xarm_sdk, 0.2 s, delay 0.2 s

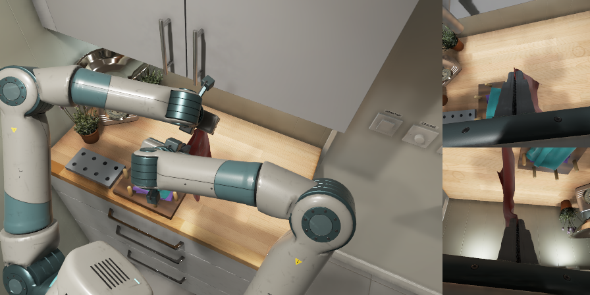R 495 49 361, 73 10 -67, -4 99 11, 3. L 597 52 364, 57 12 -82, 4 -99 -12, 2. Base. Camera 17 -227 1092, 57 20 -79, 41 -91 6
right.set_servo_cartesian([494.6, 49.3, 361.1, 171.0, 46.9, 175.9])
right.set_gripper_position(17)
left.set_servo_cartesian([596.8, 51.9, 363.9, -171.9, -34.5, -2.4])
left.set_gripper_position(16)
base.move(0.0, 0.0, 0.0)

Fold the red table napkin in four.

right.set_servo_cartesian([492.2, 64.6, 360.9, 172.3, 46.7, 176.7])
right.set_gripper_position(31)
left.set_servo_cartesian([597.7, 67.1, 363.1, -172.8, -34.8, -2.0])
left.set_gripper_position(31)
base.move(-0.2, 3.4, 0.1)
